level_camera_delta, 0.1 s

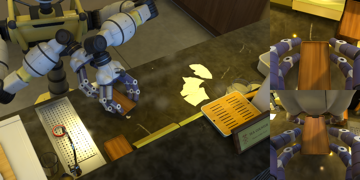R -72 1163 1067, 66 48 -58, -66 1 -75, 85, tips 29 -56 234, 29 55 234, -29 62 235, -29 -62 235. L 40 1171 968, 47 79 -39, -65 2 -76, 86, tips 29 56 234, 29 -56 235, -29 -63 235, -29 63 235. Camera 2255, 6 74 67, 100 -8 0

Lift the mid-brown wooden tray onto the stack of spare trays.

R483499467500513501501t500500500i500500500m500446486r500552486 L469500455497514501501t500500500i500500499m500528495r500471495
